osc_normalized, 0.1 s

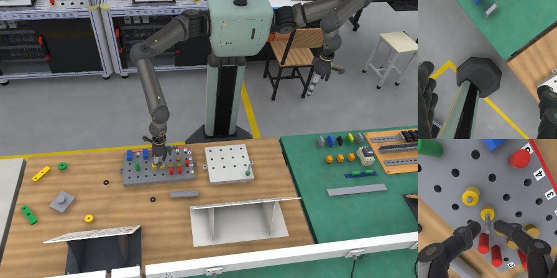R 585 -427 87, 0 0 -100, -84 54 0, 16, tips 0 -17 145, 23 102 129, 0 16 147, -23 100 131. L 404 328 354, 0 0 -100, 72 -69 0, 126, tips 0 76 145, 23 -74 147, 0 -74 147, -23 -74 147. Base. Camera 1535 -375 1379, -63 11 -77, 13 99 4

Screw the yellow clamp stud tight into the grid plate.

[-0.002, -0.001, 0.003, 0.002, -0.001, 0.334, 0.75, 0.000, 0.000, 0.000, 0.000, 0.000, 0.000, 0.000, 0.000, 0.000, 0.000, 0.000, 0.000, 0.000, 0.000, 0.000, 0.000, 0.000, 0.000, -1.00, 0.000, 0.000, 0.000, 0.000, 0.000, 0.000, 0.000, 0.000, 0.000, 0.000, 0.000, 0.000, 0.000, 0.000, 0.000]
